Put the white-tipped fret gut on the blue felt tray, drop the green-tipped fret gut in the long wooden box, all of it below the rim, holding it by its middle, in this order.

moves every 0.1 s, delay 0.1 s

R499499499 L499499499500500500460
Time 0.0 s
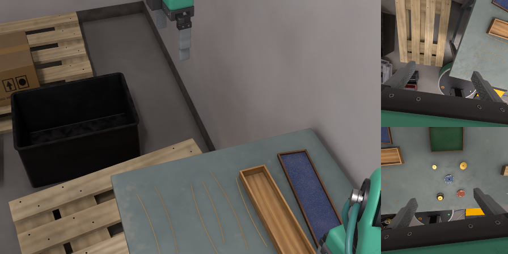C544 R548638310499600500540500408110e510595226 L491632447500600500540500408110e401590468

L504504494500496500460
L511511485500491500460
L517517477500486500460
L521521472500483500460
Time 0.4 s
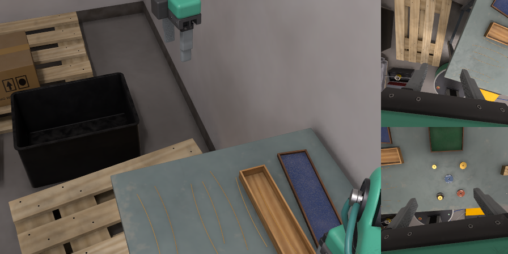C544 R548638310499600500540500408110e510595226 L495635442500600500548500412054e404591467

L523523470500481500470
L523523470500481499500e529507485
L523523471501481499500e530507483
L522523471500481499500e530510482
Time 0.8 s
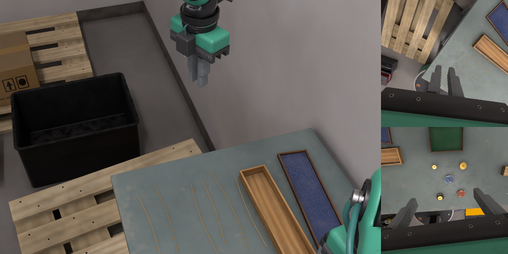C544 R548638310499600500540500408110e510595226 L505646430500600500571500430013e415594462

L523523470500481499500e530511480
L523523470500481500500e530512478
L523523470500481500500e528512477
L522523471500481499500e528512476
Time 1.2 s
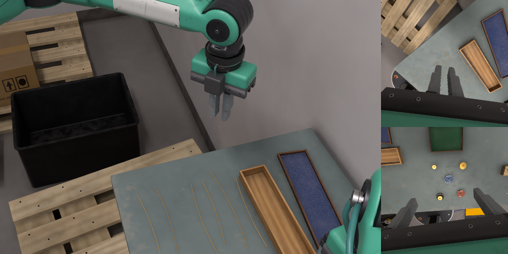C544 R548638310499600500540500408110e510594226 L516656416499600500589501454013e428599453

L522523471500482499500e528512474
L523522471500482499500
L522524471500481499500
L523523471500481499500
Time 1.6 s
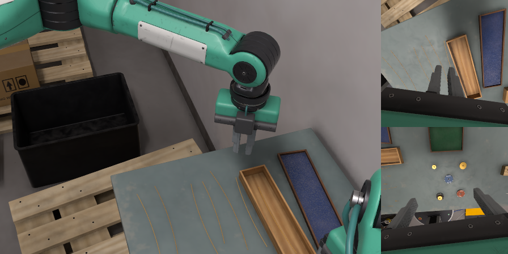C544 R548638310499600500540500408110e510595226 L527668403499600500598501482013e440604442

L523523471500481499500
L522524471500481499500
L520526473501482499500e523516461
L519527475501482499500e519515461
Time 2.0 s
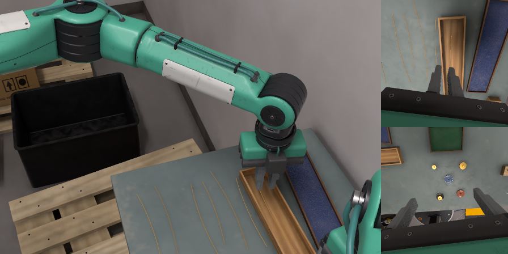C544 R548638310499600500540500408110e510595226 L538679390499600500599501511013e450611428

L515526481500484499500e516516465
L508522489500488499500
L503514496500493499500
L500505500500497499500
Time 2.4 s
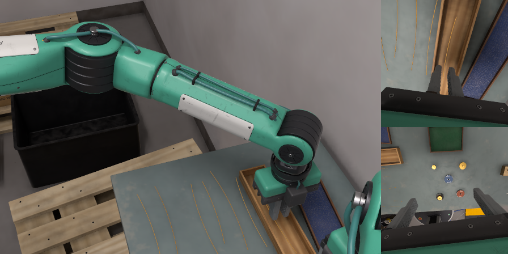C544 R548638310499600500540500408110e510595226 L544690383499600500595500533013e457617415

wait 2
L498499500
hold
L498499501
L498501503
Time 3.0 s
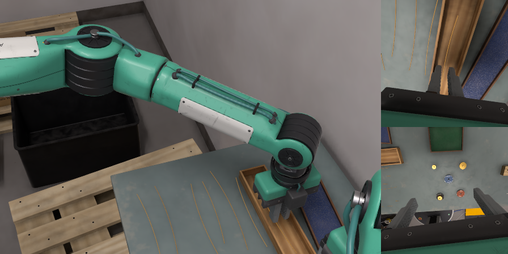C544 R548638310499600500540500408110e510595226 L544691383500600500594500534013e457618414

L497502504
L497503504
L498503504
L498503504
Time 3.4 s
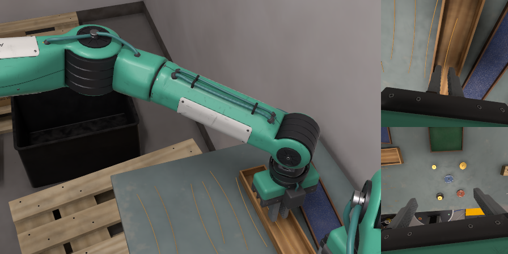C544 R548638310499600500540500408110e510595226 L543692384500600500594500534013e456618415

L497503504
L497503503499501500500
L497504502
L498504502500500500500
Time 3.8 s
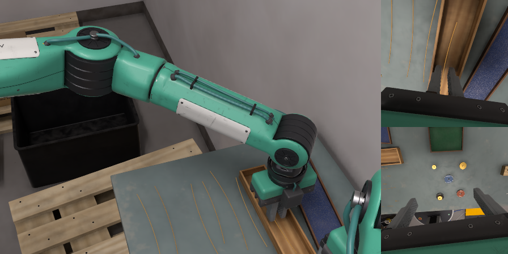C544 R548638310499600500540500408110e510595226 L543694386500600500594500533013e456620416

L498504502
L498504501
L498505500
L498505500
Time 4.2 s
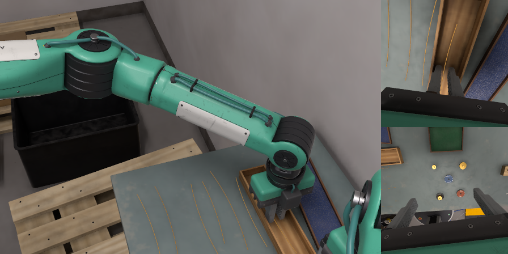C544 R548638310499600500540500408110e510595226 L543696386500600500594500533013e456621415

L499504500
L498499500
hold
L499499501
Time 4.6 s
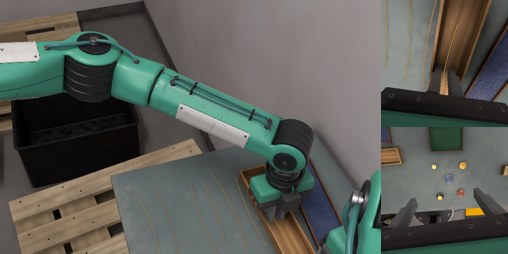C544 R548638310499600500540500408110e510595226 L543697386500600500594500533013e456622415

hold
hold
hold
L499499501500500500487
hold
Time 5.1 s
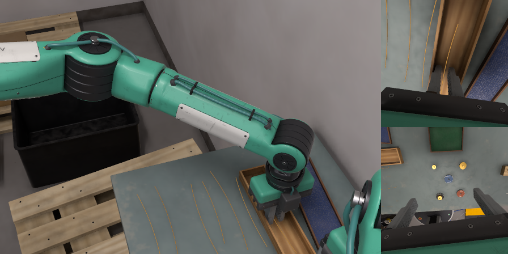C544 R548638310499600500540500408110e510595226 L543697386500600500594500533013e456622415

hold
hold
L498498500
L498489500
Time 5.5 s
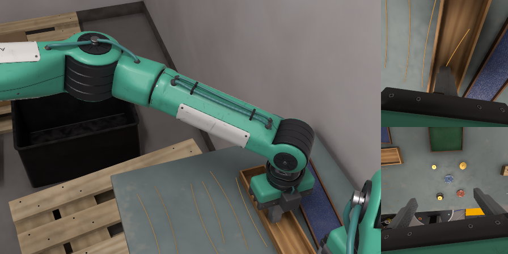C544 R548638310499600500540500408110e510595226 L543697386500600500594500533000e456622415

L500479501
L506477505
L512481509
L510488507
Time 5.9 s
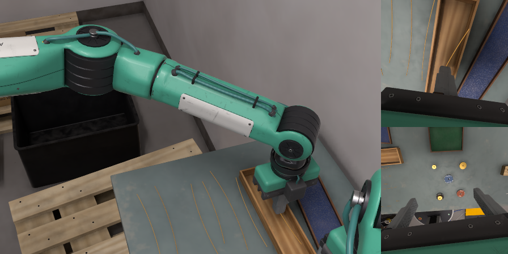C544 R548638310499600500540500408110e510595226 L545690388500600500594500533000e456619415

hold
hold
hold
hold
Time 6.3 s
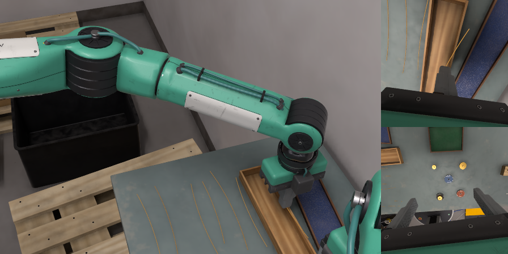C544 R548638310499600500540500408110e510595226 L547688389500600500594500533000e457617413

hold
L497498500
hold
hold
hold
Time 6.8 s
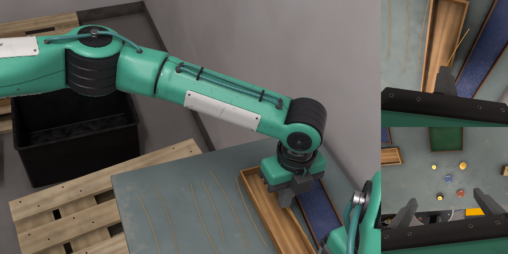C544 R548638310499600500540500408110e510595226 L547688389500600500594500533000e457617413

L508499507501502496500
L518499514502504492500
L527499519503505489500
L532501522503506487500
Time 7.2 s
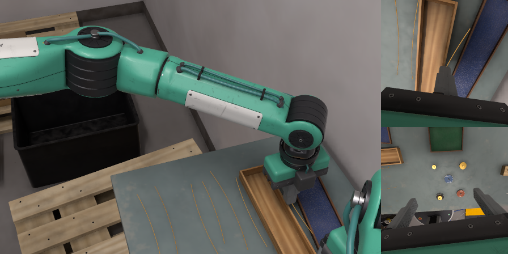C544 R548638310499600500540500408110e510595226 L551688392505600501595494531000e458617412

L527510519503506488500
L518518513502505491500
L508518507502503495500
L500513502
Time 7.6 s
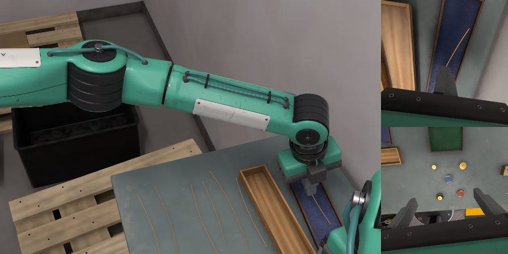C544 R548638310499600500540500408110e510595226 L563691399520598504595479523000e459621406

L498506500
L497501500500500499500
hold
hold
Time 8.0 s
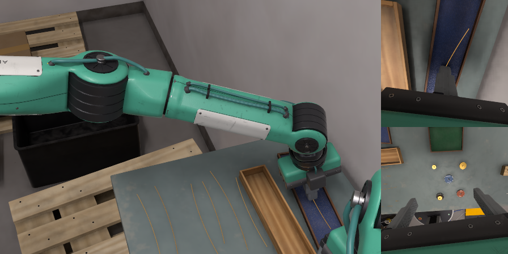C544 R548638310499600500540500408110e510595226 L564696400523597505595476521000e459623404

hold
hold
L497498500
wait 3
L497498500500500500513
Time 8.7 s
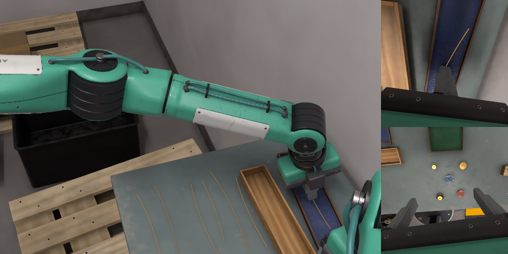C544 R548638310499600500540500408110e510595226 L564696400524597505595476521000e459623404

hold
hold
hold
L496493500
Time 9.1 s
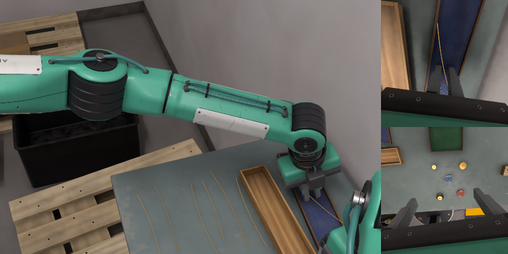C544 R548638310499600500540500408110e510595226 L564696400523597505595476521013e459623404

L496482500e499489506
L488477499499499501500e496484519
L473478495499499503500
L459486493498499505500
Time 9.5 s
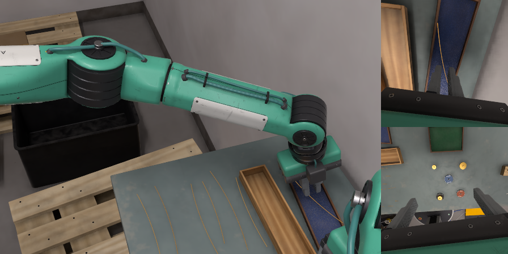C544 R548638310499600500540500408110e510595226 L563692400523597505595476521013e458619411

L452493492498499507500
L450498492498499508500
L450500491498499508500e483497527
L450500490498498508500e485496523
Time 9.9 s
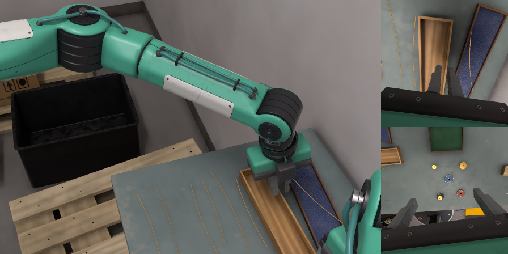C544 R548638310499600500540500408110e510595226 L546687396516599503596484523013e449615429

L450499490498498507500e484499522
L452504491498499507500e486503518
L457510493498499507500e486506515
L467514494e491509509
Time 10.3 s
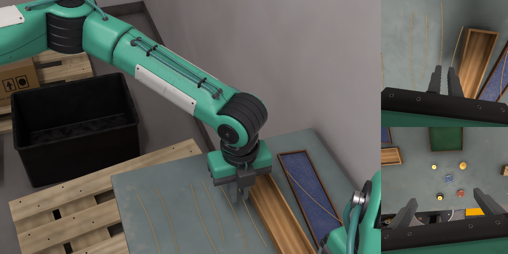C544 R548638310499600500540500408110e510595226 L524687392506600501597494525013e441614440

L482516496e497510502
L493513498
L497505500500500501500
hold
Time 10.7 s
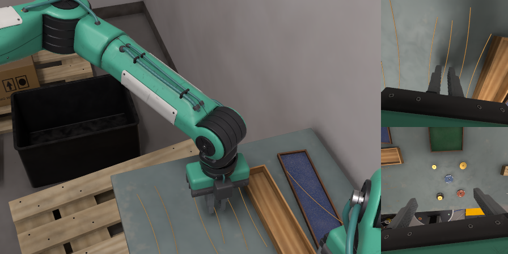C544 R548638310499600500540500408110e510595226 L513694390501600500597499526013e438617443

L498499500
hold
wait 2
L500500500
hold
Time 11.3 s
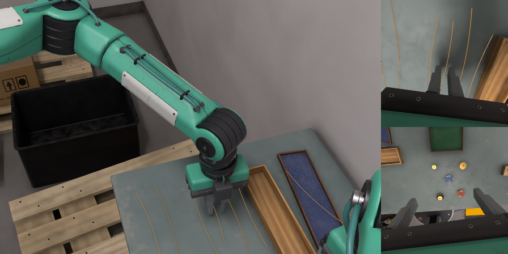C544 R548638310499600500540500408110e510595226 L513694390500600500596500526013e438617443

hold
hold
L504489502500500500487
L512480504500500499500
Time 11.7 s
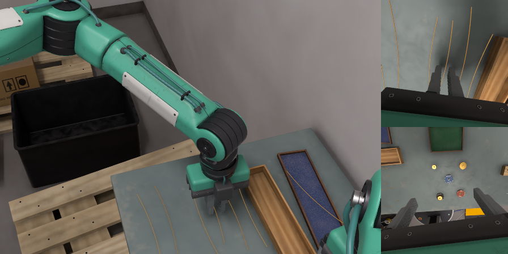C544 R548638310499600500540500408110e510595226 L513694390500600500597500526013e438617442

L527481506500501496500
L540487509502502492500
L549494513503502490500e516498480
L553497513502502488500e518499477
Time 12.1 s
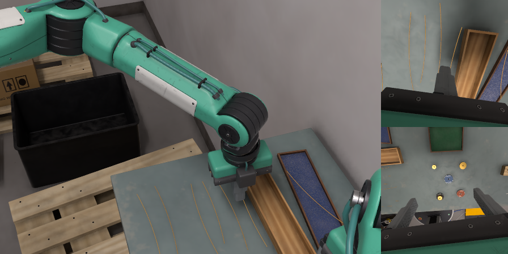C544 R548638310499600500540500408110e510595226 L527687393507600502597492524000e442615439

L555498513503502488500
L554498514503503488500
L553499514503503488500
L550501513503502488500
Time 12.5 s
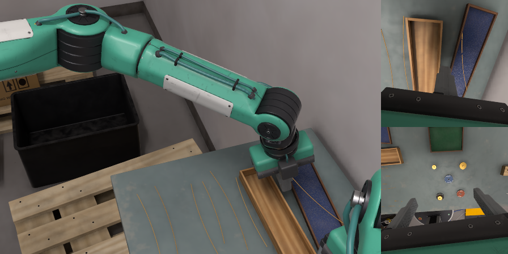C544 R548638310499600500540500408110e510595226 L549687398522598504595478521000e450616428

L538511509502501492500
L524520507501501496500
L510519504
L501514501
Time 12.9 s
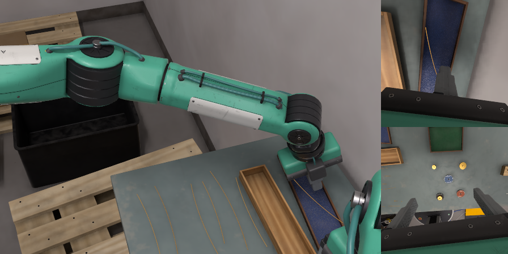C544 R548638310499600500540500408110e510595226 L567693403532595506593467518000e457621411

L498506496
L497502491
L497499489
L497499488e502497493
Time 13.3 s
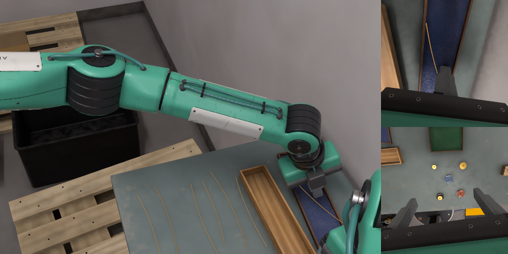C544 R548638310499600500540500408110e510595226 L567696400533594506593467518000e458624408

L497499489e502497493
L497498490
L497498493
hold
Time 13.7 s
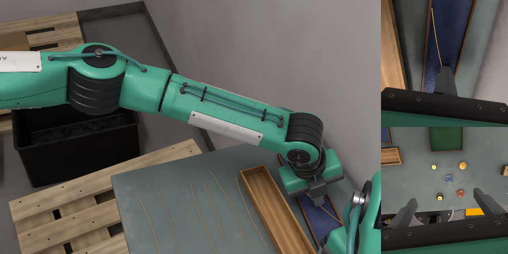C544 R548638310499600500540500408110e510595226 L567696395533594506593466518000e458623407

hold
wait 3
L497498500
hold
L497498501
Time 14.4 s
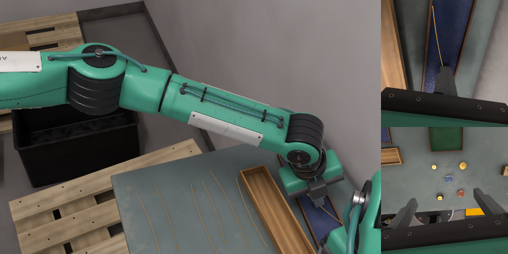C544 R548638310499600500540500408110e510595226 L567696395533594506593467518000e458623407

hold
hold
hold
L498498503
L499498505
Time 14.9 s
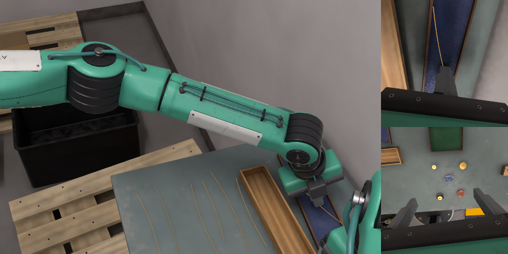C544 R548638310499600500540500408110e510595226 L567696395533594506593466518000e458623408

L499498506
L498498505
L498498506
L499498506
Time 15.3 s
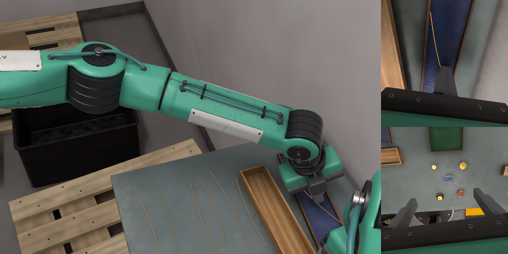C544 R548638310499600500540500408110e510595226 L567696397533594506593467518000e458623408

L499499506
L499500505
L498499506
L498499506
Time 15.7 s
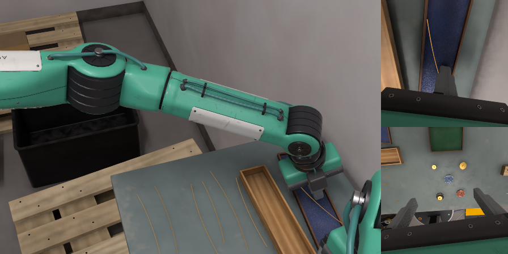C544 R548638310499600500540500408110e510595226 L568696400533594506593467518000e458623408

L498499505
L498500502
L498501500
L498501500
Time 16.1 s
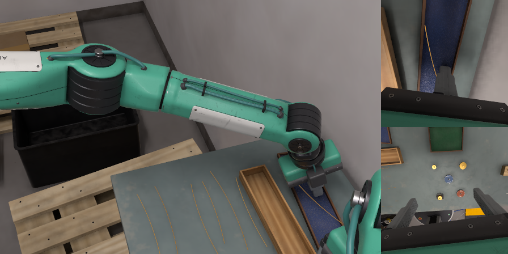C544 R548638310499600500540500408110e510595226 L568696402533594506593466518000e458623408

L497501500
L497501500
L497499500
hold
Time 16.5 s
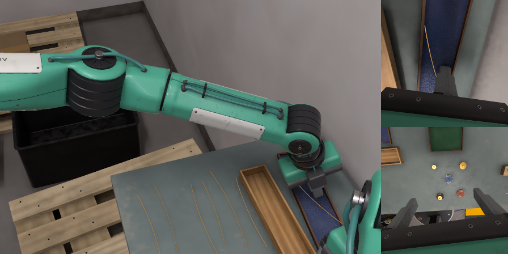C544 R548638310499600500540500408110e510595226 L568697402533594506592466518000e458624407

hold
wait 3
L497498499
L496498498
L495498496
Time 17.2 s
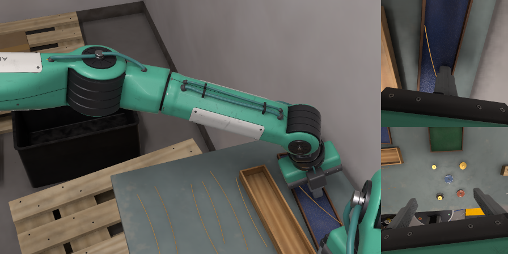C544 R548638310499600500540500408110e510595226 L568697401533594506593467518000e458624407

L494498493
L495498490
L497499488
L498499487
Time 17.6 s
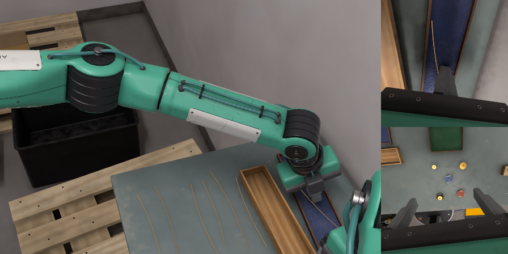C544 R548638310499600500540500408110e510595226 L566696398533594506592466518000e458623409

L499499488
L499498493
hold
hold
